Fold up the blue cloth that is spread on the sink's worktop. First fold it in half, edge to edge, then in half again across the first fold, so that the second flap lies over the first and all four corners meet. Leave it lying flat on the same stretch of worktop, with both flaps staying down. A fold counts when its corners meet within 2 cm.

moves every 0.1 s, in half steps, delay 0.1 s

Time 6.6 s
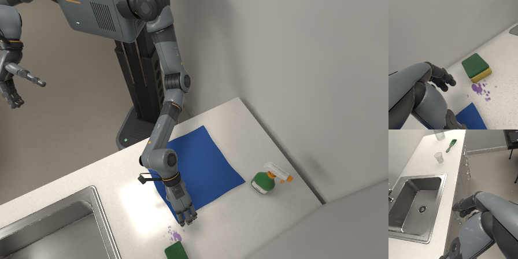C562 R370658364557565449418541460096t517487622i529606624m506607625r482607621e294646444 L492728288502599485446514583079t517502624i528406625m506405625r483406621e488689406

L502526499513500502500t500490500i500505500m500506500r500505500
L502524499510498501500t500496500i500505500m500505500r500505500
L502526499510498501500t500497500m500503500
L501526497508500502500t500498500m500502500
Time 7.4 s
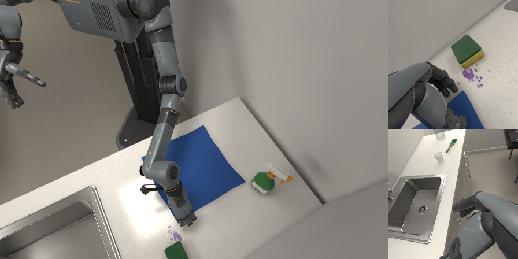C562 R370658364557565449418541460096t517487622i529606624m506607625r482607621e294646444 L493739287500600500445501584044t517482623i526423624m506420624r484418621e484686399

L500510500i500498500
L500506500
hold
hold
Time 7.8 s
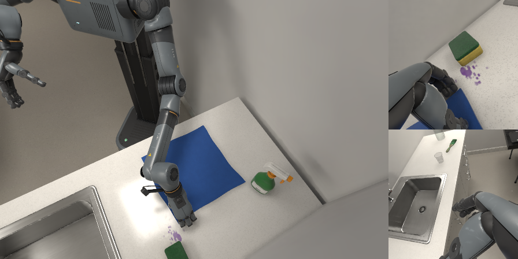C562 R370658364557565449418541460096t517487622i529606624m506607625r482607621e294646444 L493742287500600500445500584052t517487624i527419625m506419625r484419621e484686398

hold
L500504500
L500508500t499500500
hold
hold
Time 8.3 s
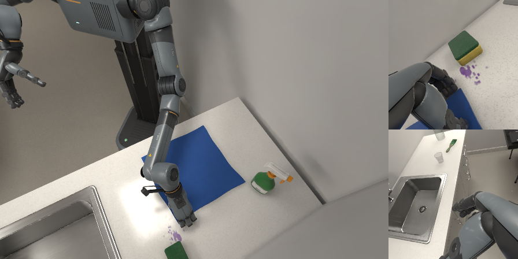C562 R370658365557565449418541460096t517487622i529606624m506607625r482607621e294646444 L493742287500600500445501584052t517488624i527419625m506419625r484419621e484685398

hold
L499506503t500497500i500503500m500503500r500503500
L499504505t500495500i500505500m500505500r500505500
L497504506m500505500
L497504506t501496500i500505500m500505500r500505500
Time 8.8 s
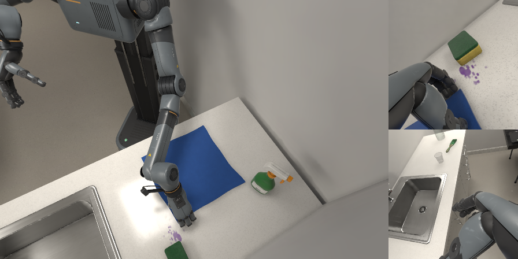C562 R370658365557565449418541460096t517487622i529606624m506607625r482607621e294646444 L492742288500600500445500584048t516485624i526422625m506421625r485421621e484686399

L499504505t501496500i500505500m500505500r500505500
L499504505t501496500i500505500m500505500r500505500
L499504505t500496500i500505500m500505500r500505500
L497504506t500496500i500505500m500505500r500505500
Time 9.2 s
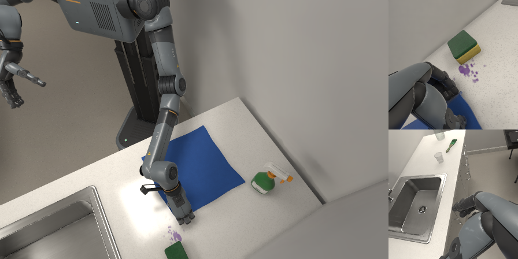C562 R370658365557565449418541460096t517487622i529606624m506607625r482607621e294646444 L492742289500600500445500584037t516481624i526428625m506428625r485427621e484686400

L499504505t500496500i500505500m500505500r500505500
L499504505t500496500i500505500m500505500r500505500
L499504505t500496500i500505500m500505500r500505500
L499504505t500496500i500505500m500505500r500505500
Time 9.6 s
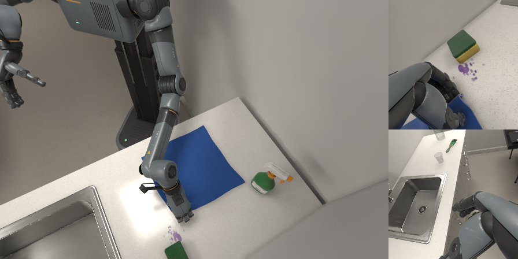C562 R370658365557565449418541460096t517487622i529606624m506607625r482607621e294646444 L491742290500600500445501584026t516476624i525434625m506434625r486433621e484687401

L499504505t501495500i500505500m500505500r500505500
L499504505i500505500m500505500r500505500
L499504505t500495500i500505500m500505500r500506500
Lt500495500i499505500m500505500r501506500
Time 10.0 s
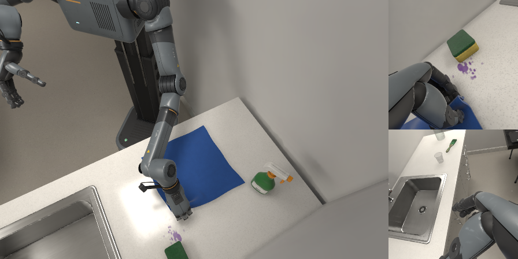C562 R370658365557565449418541460096t517487622i529606624m506607625r482607621e294646444 L491742291500600500445501584016t517472624i525440625m506440625r486439621e484688402

L498504504t500495500i499505500m500505500r501506500
Lt500495500i499506500m500506500r501506500
L499504503t500494500i499506500m500506500r501506500
L500504504t501494500i499507499m500506500r501506499
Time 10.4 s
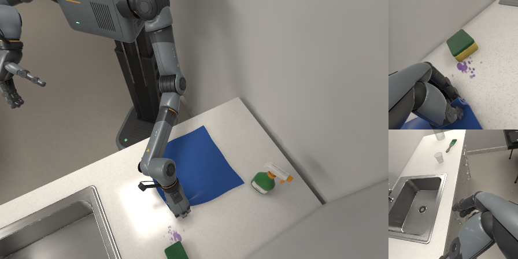C562 R370658365557565449418541460096t517487622i529606624m506607625r482607621e294646444 L490742291500600499445501584005t516467624i524445625m506446625r487446621e484688402

L499506505t501493499m500506499
L499506505t501489497i499507498m500505498
Lt503474491i499515494m500509495r500501500
L499504505t505463482i498523489m500513492
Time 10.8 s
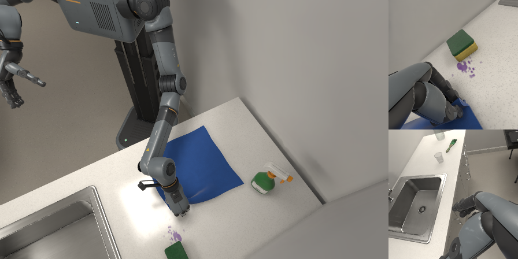C562 R370658365557565449418541460096t517487622i529606624m506607625r482607621e294646444 L490742292500600499445501584002t516467625i524448625m506448626r487452621e484689403

L496492509499500498500t506460480i498524488m500514492
L493478516496498498500i498524488
L486462524492498495500
L481450535489500493500
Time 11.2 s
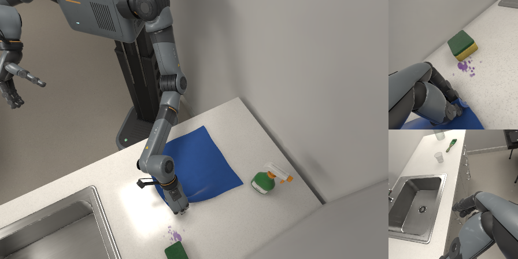C562 R370658364557565449418541460096t517487622i529606624m506607625r482607621e294646444 L489740294501600498445502583000t516464624i524449625m506449626r487452621e485690406

L473440544486500492500
L468432552485500490500e515520554
L465432558487500489500
L463438564487500489500
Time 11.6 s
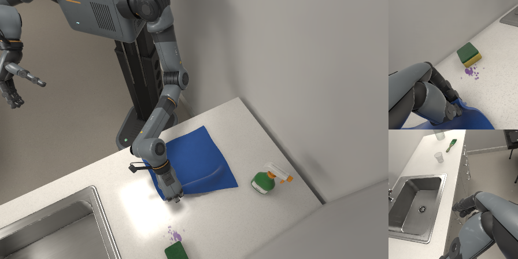C562 R370658365557565449418541460096t517487622i529606624m506607625r482607621e294646444 L484727302507599488445514582000t516464624i524449625m506449626r487452621e487695416

L458452571487500489500
L454468579488500491500
L450492581488500491500
L454512576489500493500
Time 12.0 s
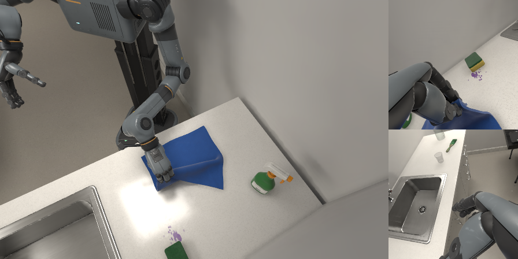C562 R370658364557565449418541460096t517487622i529606624m506607625r482607621e294646444 L475717317515596478447527580000t516464624i524449625m506449626r487452621e487698430

L470514548
L489506516499502498500
hold
hold
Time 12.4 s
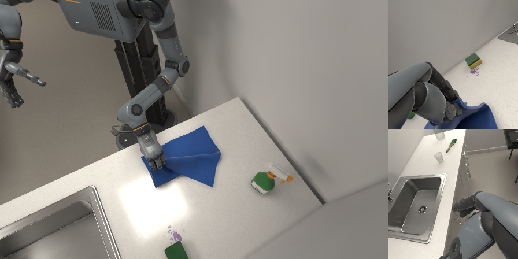C562 R370658365557565449418541460096t517487622i529606624m506607625r482607621e294646444 L469718327518594472448533579000t516464624i524449625m506449626r487452621e487700439

L500502500
hold
L499500503
hold
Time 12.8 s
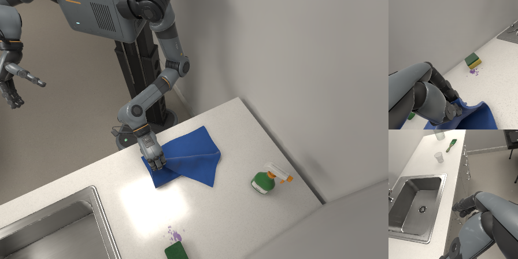C562 R370658364557565449418541460096t517487622i529606624m506607625r482607621e294646444 L469718327518594473448533579000t516464624i524449625m506449626r487452621e487700439

L501500502
hold
hold
L500500500
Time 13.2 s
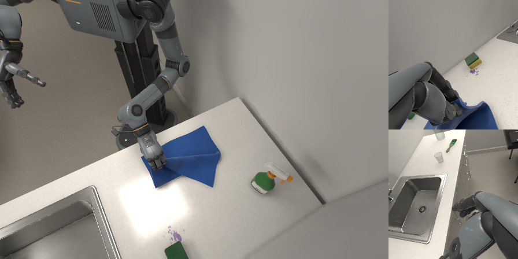C562 R370658364557565449418541460096t517487622i529606624m506607625r482607621e294646444 L469718327518595473448533579000t516464624i524449625m506449626r487452621e487700440

hold
L492514514497500499500
L477542539495500496500e506498538
L468566552492502495500e508498549
L472576547492502495500e505498544
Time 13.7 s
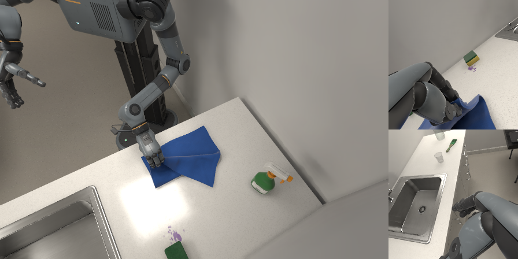C562 R370658364557565449418541460096t517487622i529606624m506607625r482607621e294646444 L466724333520593470449536578000t516464624i524449625m506449626r487452621e487700443

L482572532494502497500e503498528
L489556516
L496536505
L499516503500502500500
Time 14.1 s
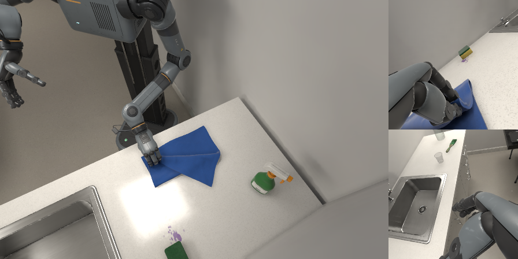C562 R370658365557565449418541460096t517487622i529606624m506607625r482607621e294646444 L462738338521592466451540577000t516463624i524449625m506449626r487452621e488699450

hold
hold
hold
hold
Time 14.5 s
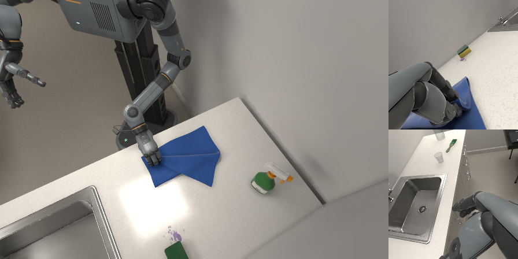C562 R370658365557565449418541460096t517487622i529606624m506607625r482607621e294646444 L462739339521592466451540578000t516463624i524449625m506449626r487452621e488699450

L499500498
L500498496
hold
hold
hold
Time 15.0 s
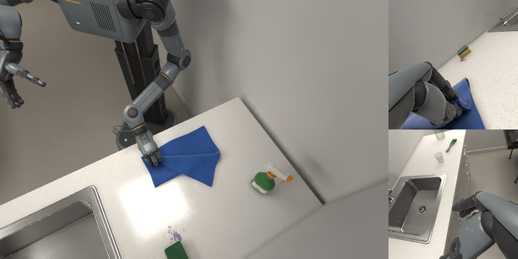C562 R370658365557565449418541460096t517487622i529606624m506607625r482607621e294646444 L462738338521592466451540578000t516463624i524449625m506449626r487452621e488699450

L500498500t506467484i498520491m500510494r500497501
L500496500t503488495i500501498m500494498r499488501
L501494502t501514500i502479501m500479500r497472501
L499492503t501524500i502475500m500476500r497471500
L501486502t501529500i503472498m500481499r498480499
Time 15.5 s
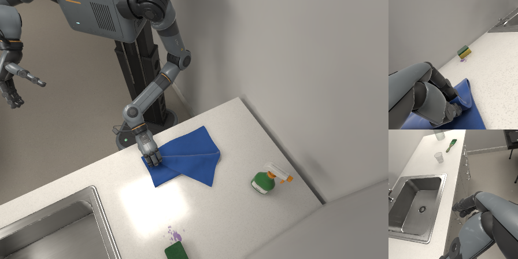C562 R370658364557565449418541460096t517487622i529606624m506607625r482607621e294646444 L462738338521592466451540578004t516463623i524444626m506441625r486440622e488699450

L500478500t500517500i502485499m500487499r499490499
L503464498503502501500t500505499
L511452498504502502500t500499500i500499500
L533444492504502502500i500501500m500499500
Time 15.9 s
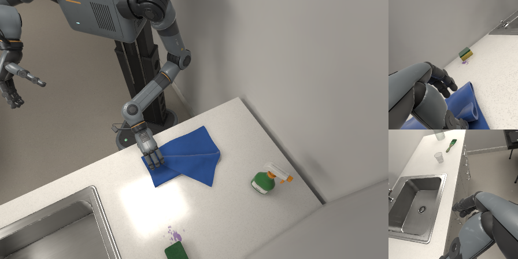C562 R370658365557565449418541460096t517487622i529606624m506607625r482607621e294646444 L462733338521592467452539578054t517489623i527418625m506420624r484419621e488699450

L559444486505504504500e534488498
L580460483506504503500e546484499
L591478481506504503500e547482500
L594492479504504502500e546480503
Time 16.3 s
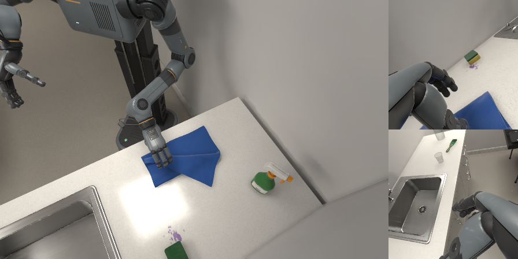C562 R370658365557565449418541460096t517487622i529606624m506607625r482607621e294646444 L473722336517594470453535581052t517487623i527419625m506419624r484419621e494697450

L594496479504504502500
L594502479504504502500
L593506480504504502500
L593510480504504502500
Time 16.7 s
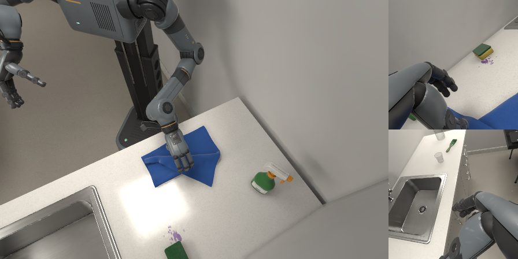C562 R370658364557565449418541460096t517487622i529606624m506607625r482607621e294646444 L494722331514595473455531584052t517487623i527419625m506419624r484419621e504693451

L593514480505504504500e542474492
L585518482504502502500e536474490
L571520486504502502500
L551520488
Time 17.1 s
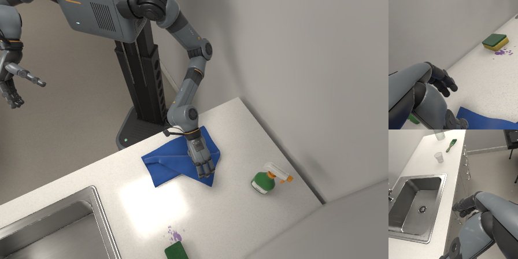C562 R370658364557565449418541460096t517487622i529606624m506607625r482607621e294646444 L513725327511596476456527586052t517487623i527419625m506419624r484419621e512687449

L533516492
L517508497502500499500
L504502500
L500500500500500500500
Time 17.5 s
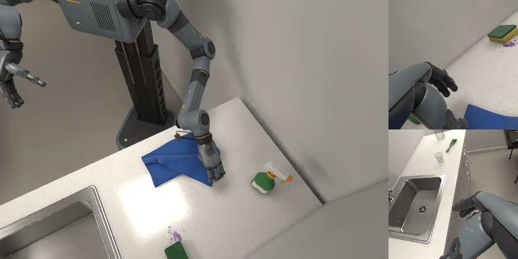C562 R370658364557565449418541460096t517487622i529606624m506607625r482607621e294646444 L521728325510597477457525587052t517487623i527419625m506419624r484419621e514686448

hold
hold
Le472524503
Le440544501
Le425550498
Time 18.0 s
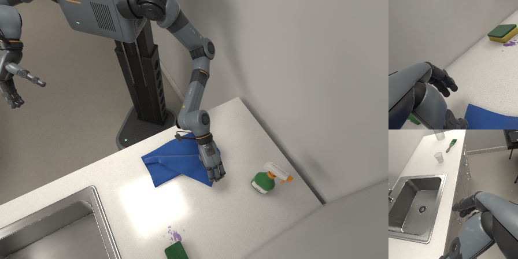C562 R370658365557565449418541460096t517487622i529606624m506607625r482607621e294646444 L521728325510597477457525587052t517487623i527419625m506419624r484419621e512687448

L500498500e420544491
Le418540488
Le415534483
Le415528478
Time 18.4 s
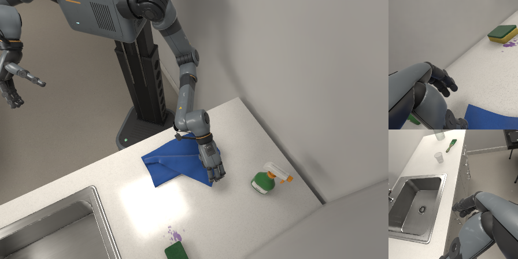C562 R370658364557565449418541460096t517487622i529606624m506607625r482607621e294646444 L521728325510597477457525587052t517487623i527419625m506419624r484419621e495697446

L501500502e416520473
Le417514470
L500500500e439508476
Le471504487
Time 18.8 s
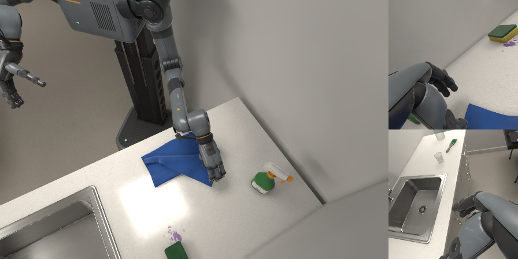C562 R370658364557565449418541460096t517487622i529606624m506607625r482607621e294646444 L521728325509597477457524587052t517487623i527419625m506419624r484419621e478702441

hold
hold
hold
L501510497508500502500e522496494
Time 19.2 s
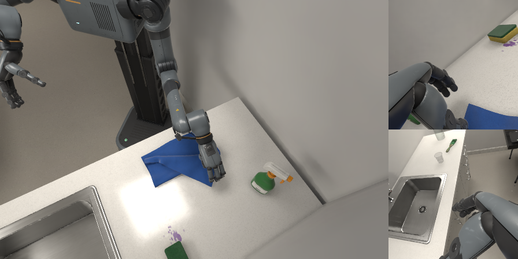C562 R370658365557565449418541460096t517487622i529606624m506607625r482607621e294646444 L521728325510597477457524587052t517487623i527419625m506419624r484419621e474702439

L503522494517500506500e545492485
L504536491525500511500e556488476
L506546490526498513500e553486468
L505546492521498511500e535490472
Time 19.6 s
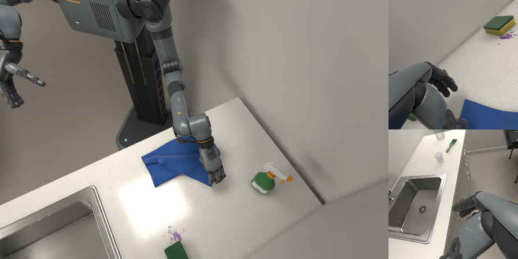C562 R370658365557565449418541460096t517487622i529606624m506607625r482607621e294646444 L521733325506599489456513589052t517487623i527419625m506419624r484419621e482701436

L502540496513500506500e514494480
L499530498506500503500
L497518499
L500508500
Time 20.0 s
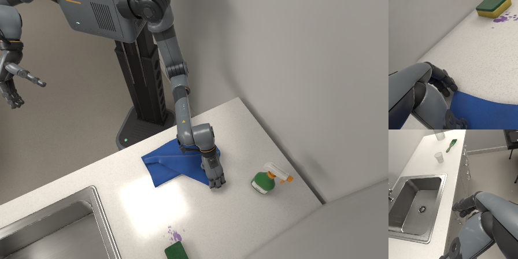C562 R370658364557565449418541460096t517487622i529606624m506607625r482607621e294646444 L522741324500600500455500589052t517487623i527419625m506419624r484419621e486699432

hold
hold
hold
L499504503t500497500i500503500m500503500r500503500
L499506505t500495500i500505500m500505500r500505500
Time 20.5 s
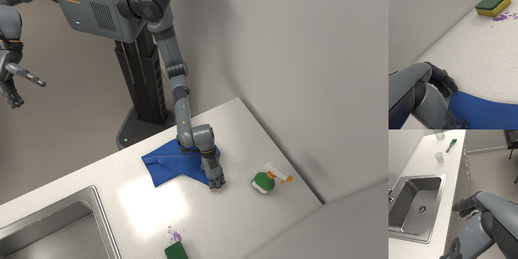C562 R370658365557565449418541460096t517487622i529606624m506607625r482607621e294646444 L522742324500600500455500589052t517487623i527419625m506419624r484419621e486699431

L497506506m500505500
L497504506t500495500i500505500m500505500r500505500
L499506505i500505500m500505500r500505500
L499506505t500497500i500505500m500505500r500506500
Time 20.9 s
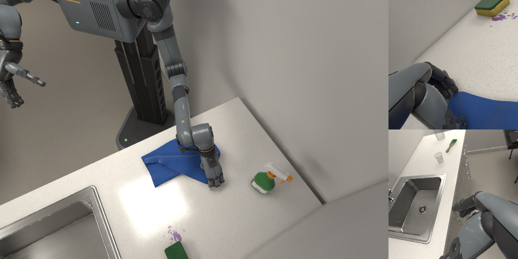C562 R370658365557565449418541460096t517487622i529606624m506607625r482607621e294646444 L521742325500600500455500589042t517483623i526424625m506424624r485424621e485699432

L497504506t500496500i500505500m500505500r501506500
L497506506i500505500m500505500r501506500
L499506505t500497500i500505500m500505500r501506500
L499504505t500497500i500505500m500505500r501506500
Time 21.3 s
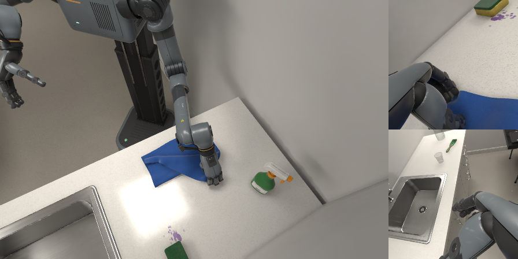C562 R370658365557565449418541460096t517487622i529606624m506607625r482607621e294646444 L521742326500600500455500589032t516479623i526430625m506430625r485431621e485700434

L499506505t500497500i500505500m500505500r501506500
L499506505t500497501i500505500m500505500r501506500
L497504506t500497501i500505500m500505500r501506500
L497506506t500496500i499505500m500505500r501506500
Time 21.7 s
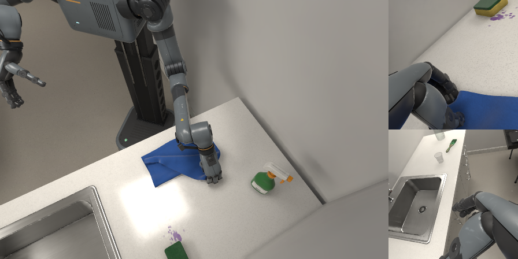C562 R370658365557565449418541460096t517487622i529606624m506607625r482607621e294646444 L520742327500600500455500589023t517475623i525436625m506437625r486439621e485700434

L499506505t500495500i499506500m500505500r501506499
L499506505t500495500i499506500m500505500r501506499
L499506505i499506500m500505500r501506500
Lt500495500i499506500m500505500
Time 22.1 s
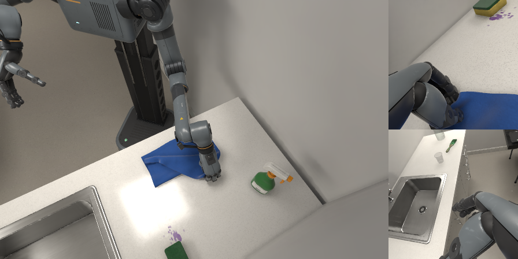C562 R370658365557565449418541460096t517487622i529606624m506607625r482607621e294646444 L520742328500600500455500589011t517470624i524442625m506443625r487446621e484700435

L500506504t500495500i499507500m500505500r500505500
L500506504t500494500i499507499m500506500
L500506504t500493499m500506499
L499506505t500496499i500504499m500502499e512498509
